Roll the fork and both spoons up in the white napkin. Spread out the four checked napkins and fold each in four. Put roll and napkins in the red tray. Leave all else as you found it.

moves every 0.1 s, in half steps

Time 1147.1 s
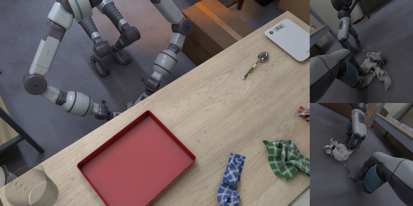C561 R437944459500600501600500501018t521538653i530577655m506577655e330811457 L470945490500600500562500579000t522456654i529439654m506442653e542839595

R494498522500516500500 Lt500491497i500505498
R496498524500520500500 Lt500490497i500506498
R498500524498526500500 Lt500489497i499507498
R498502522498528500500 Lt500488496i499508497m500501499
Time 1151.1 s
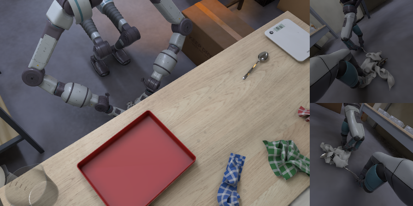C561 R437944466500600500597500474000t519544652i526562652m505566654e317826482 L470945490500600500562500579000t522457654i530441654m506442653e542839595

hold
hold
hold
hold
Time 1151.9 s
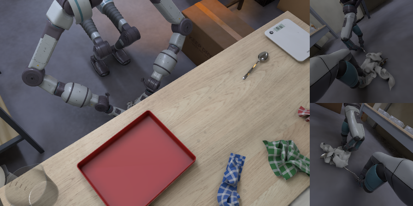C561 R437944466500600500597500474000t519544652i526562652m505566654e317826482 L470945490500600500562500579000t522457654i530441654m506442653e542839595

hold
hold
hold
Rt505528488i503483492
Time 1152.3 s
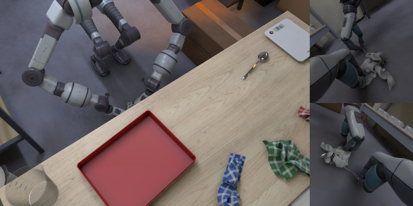C561 R437944466500600500597500474000t519544652i526562652m505566654e317826482 L470945490500600500562500579000t522457654i530441653m506441653e542839595

hold
hold
Rt504528489i500485493
hold
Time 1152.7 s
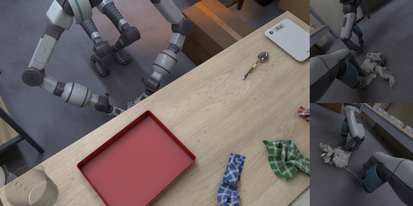C561 R437944466500600500597500474000t520544652i532562653m505566654e317826482 L470945490500600500562500579000t522457654i530441653m506441653e542839595

hold
Ri497487493
hold
hold
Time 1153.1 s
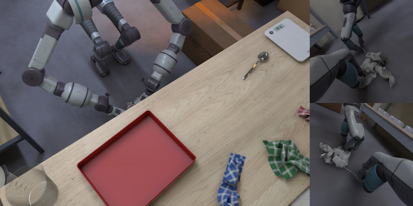C561 R437944466500600500597500474000t520544652i532562653m505566654e317826482 L470945490500600500562500579000t522457654i530441653m506441653e542839595

hold
hold
hold
hold
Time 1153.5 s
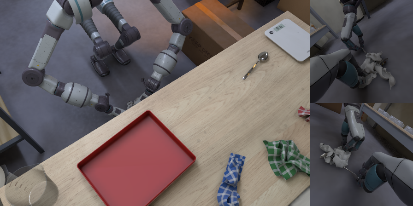C561 R437944466500600500597500474000t520544652i532563653m505566654e317826482 L470945490499600500562500579000t522457654i530441653m506441653e542839595

hold
Rt505528489i497485494m502488494
R500500500
hold
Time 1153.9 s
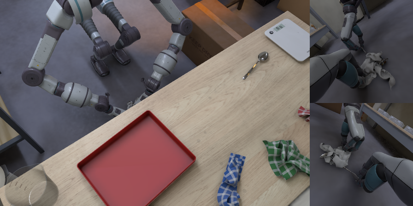C561 R437944466500600500597500474000t520544652i531563653m505566654e317826482 L470945490499600500562500579000t522457654i530441654m506441653e542839595

Ri498484492m501487493
hold
Lt500495498i500498501m500496501
L502508504t500502499i500488502m499487501
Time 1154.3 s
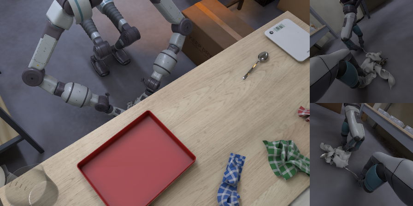C561 R437944466500600500597500474000t519544652i526562653m504566654e317826482 L470945490500600500562500579000t522457653i530439654m506439654e542839595

L502506504t500507500i500480501m500479502
L500504502t500509500i500480500m500482500
L502502502t500508500i501479499m500485500
Rt506528489i503483492m502489495 L500500500i501484499m500490500
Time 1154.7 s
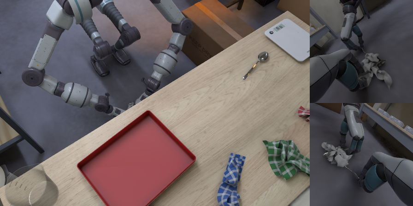C561 R437944466500600500597500474000t519544652i526563653m505565653e317826482 L470945490499600500562500578023t521464653i530421654m506420654e543839595

L500498500500500498500i500489499
Lt500499500i500491499
L500498500t500493499i500503500m500502500
Ri499484492m501489494 Lt501483497i500512500m500506499
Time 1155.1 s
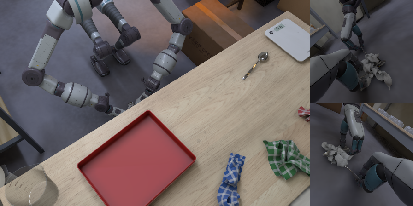C561 R436944466500600500597500474000t521544652i529563653m506565654e317826482 L470944490500600500562500578027t522462652i530413653m506415654e542839596

Lt502474492i499520497m500509497
Lt503474490i499519495m500509497
Ri503483491m501490494 Lt502487495i500510497
L500500500t500501502i500500501m500501501
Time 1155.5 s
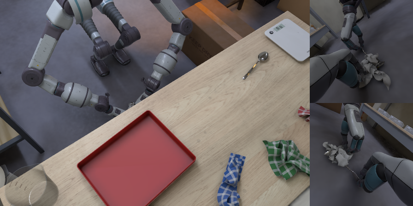C561 R436944466500600500597500474000t522544652i531563653m505564653e317826482 L470944490500600500562500578000t523443647i530428651m506425651e542839596

L502486500500498500500t500508504i500496502m500497502
Rt502529488i496486493m501491495 L506468501t499509504i500496502m500497502
L510452503500496500500t499508503m500499501
L514444505500494502500t499515503i500495501m500498501
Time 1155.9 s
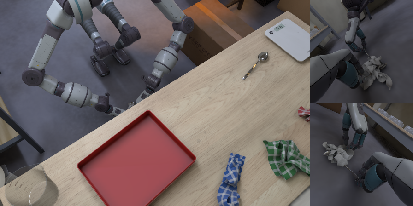C561 R437944466500600500597500474000t522544652i533563653m505565653e317826482 L471938491500600500561500580007t522451651i529424653m506422653e544838598

L517446510500494502500t500515502i500495501m500497501
L515466507500496500500
Ri497484493
hold
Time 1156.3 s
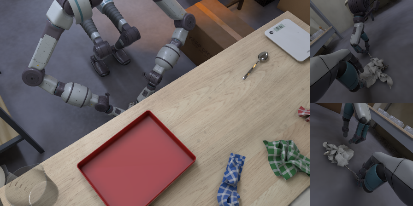C561 R437944466500600500597500474000t522544652i531563653m505565653e317826482 L474931492500600500558500581026t522465653i529419654m506419654e547836603

hold
L500498500
R500496502t503524491i498487494m501491496
R500488502t502521492i498489495m501493496
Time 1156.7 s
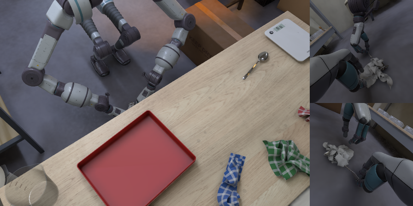C561 R437943466500600500597500474000t522544652i531563653m505565653e317826482 L474931492500600500558500581026t522465653i529419654m506419654e547836602

R502478504500502500500t502518494i499490496m501493497
R501472506t502517494i499491496m501494497
R501468508500502500500t502515495
R501464508500504500500i499491496m501495497
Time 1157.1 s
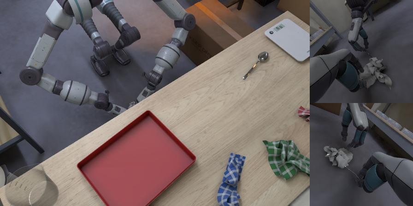C561 R437937467500600500596500473000t521544652i529564654m506565653e315824483 L474931492500600500558500581026t522465653i529419654m506419654e547836602

R501466510t502513496m501495498
R501468510500504500500i500491496m500496498
R503468510
R503470512500504500500t501512496
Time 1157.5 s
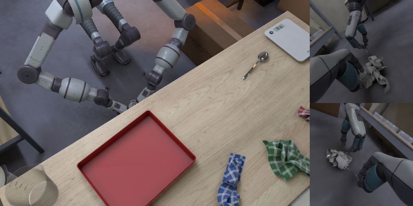C561 R437930470500600500595500470000t521544652i530565654m506564653e312823484 L474931492500600500558500581026t522465653i529419654m506419654e547836602

R501472512500504500500
R500472516500504500500
R500472516500504500500
R500474516500504500500
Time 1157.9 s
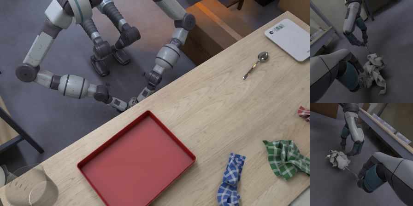C561 R437924473499600500594500467000t521544652i530565654m506564653e309822487 L474931492500600500558500581026t522465653i529419654m506419654e547836602

R500474516500506500500
R500474518502506500500
R500474518502506500500
R498476518500506500500m501497499
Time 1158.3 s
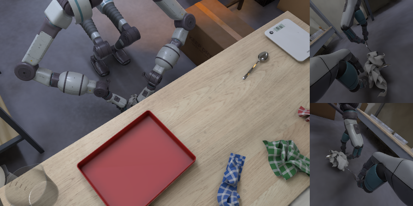C561 R437919477499600500593501463000t521544652i530565654m506564653e307822489 L474931492500600500558500581026t522465653i529419654m506419654e547836602

R498476520500506500500
R498476520500506500500e491498509
R498478520500506498500e491498511
R498478522500506500500e491500515
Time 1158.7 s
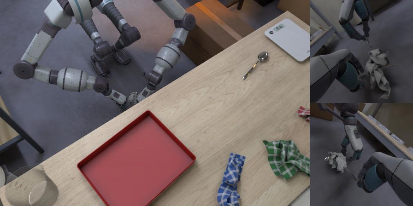C561 R437915480500600500591500459000t521544652i530565654m506565653e305821492 L474931492500600500558500581026t522465653i529419654m506419654e547836602

R498478524500508500500e490502519
R498480522500508500500
R498480524500508500500
R496478522500508500500
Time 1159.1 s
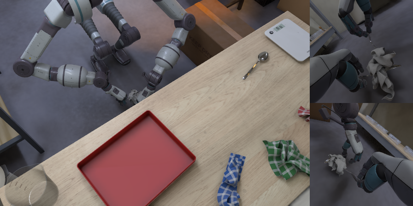C561 R436910486500600500589500454000t521544652i530564653m506565654e303822496 L474931492500600500558500581026t522465653i529419654m506419654e547836602

R498476522500510500500
R498476524500512500500
R500474524500512500500i500494498m500494498
R500478520500512500500t501508498
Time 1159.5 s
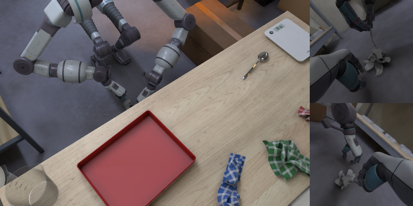C561 R436904491500600500584500446000t522548651i530560652m506564654e301824502 L474931492500600500558500581026t522465653i529419654m506419654e547835602

R499486514500508500500t501509497m500496498
R499494506t501510497
Rm500497499
hold
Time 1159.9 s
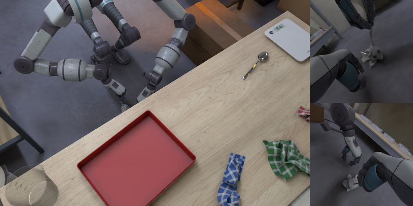C561 R436903492500600500583500444000t521549651i530561653m506563653e301824504 L474931492500600500558500581026t522465653i529419654m506419654e547835602

Ri499494498
R500498500
Rt502510497
Ri500493497m500496498
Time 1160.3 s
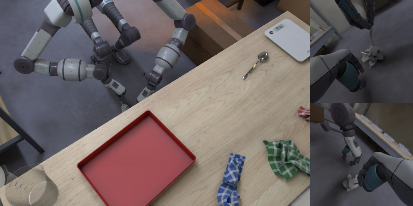C561 R436903492500600500583500444000t520549651i529561653m506563654e301824504 L474931492500600500558500581026t522465653i529419654m506419654e547836602

Rt503511497
hold
R500500500i499493497
Ri499492497
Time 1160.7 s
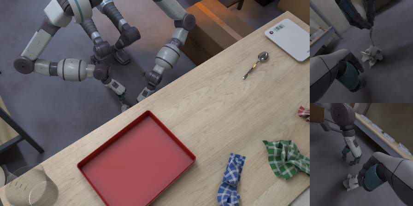C561 R436903492500600500583500444000t521549652i530561653m505562654e301824504 L474931492500600500558500581026t522465653i529419654m506419654e547836602

hold
hold
Rt502512496
hold
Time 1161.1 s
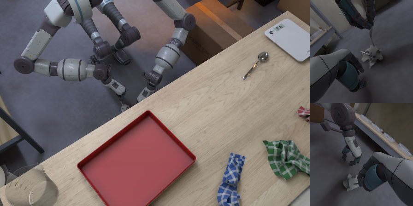C561 R436903492500600500583500444000t520549652i529561653m505562654e301824504 L474931492500600500558500581026t522465653i529419654m506419654e547836602

Rm501496498
hold
hold
Rm500495498
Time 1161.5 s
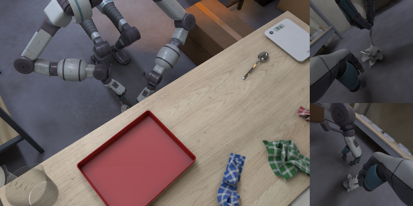C561 R436903492500600500583500444000t520549652i529561653m506562654e301825504 L474931492500600500558500581026t522465653i529419654m506419654e547836602

hold
hold
Rt503512496
hold
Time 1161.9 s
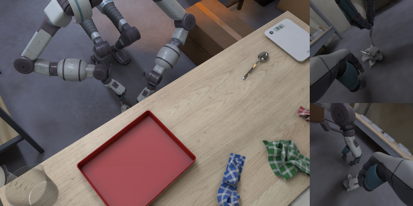C561 R436903492500600500583500444000t520549652i529561653m505562654e301825504 L474931492500600500558500581026t522465653i529419654m506419654e547836602

hold
hold
hold
hold
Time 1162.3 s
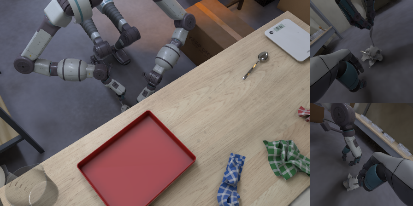C561 R436903492500600500583500444000t520549652i529561653m506562654e301825504 L474931492500600500558500581026t522465653i529419654m506419654e547836602

hold
hold
hold
hold
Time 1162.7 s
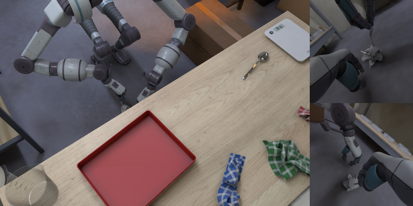C561 R436903492500600500583500444000t520549652i529561653m506562654e301825504 L474931492500600500558500581026t522465653i529419654m506419654e547836602

hold
hold
hold
hold
